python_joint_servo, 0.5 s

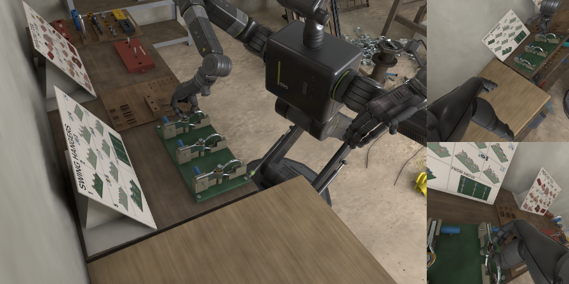R joints 145 31 -126 123 89 -87 131, 453 -186 86, 0 0 -100, 64 -77 0, 18, tips 15 31 124, 24 63 126, 6 64 125, -10 40 66, -21 39 59. L joints 128 80 -56 108 115 -109 12, 327 366 311, 0 0 -100, -87 49 0, 96, tips 15 12 123, 21 -106 124, 4 -106 125, -13 -107 122, -28 -104 102. Torso joints 171. Base. Camera 999 546 861, -48 -52 -71, -75 67 2
right.servo_j([2.524, 0.534, -2.200, 2.143, 1.550, -1.520, 2.295])
right.gripper.move(0.018)
right.move_thumb(0.015, 0.031, 0.124)
right.move_index(0.024, 0.063, 0.126)
right.move_middle(0.006, 0.064, 0.125)
right.move_ring(-0.010, 0.040, 0.066)
right.move_little(-0.021, 0.039, 0.059)
left.servo_j([2.239, 1.402, -0.971, 1.888, 1.999, -1.896, 0.205])
left.gripper.move(0.096)
left.move_thumb(0.015, 0.012, 0.123)
left.move_index(0.021, -0.106, 0.124)
left.move_middle(0.004, -0.106, 0.125)
left.move_ring(-0.013, -0.107, 0.122)
left.move_little(-0.028, -0.104, 0.102)
torso.move(0.171)
base.move(0.000, 0.000, 0.000)

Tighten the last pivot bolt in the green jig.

right.servo_j([2.505, 0.968, -2.167, 2.289, 1.299, -1.065, 1.227])
right.move_thumb(0.015, 0.030, 0.124)
right.move_index(0.024, 0.064, 0.125)
right.move_ring(-0.010, 0.040, 0.065)
left.servo_j([2.238, 1.405, -0.971, 1.887, 1.999, -1.895, 0.202])
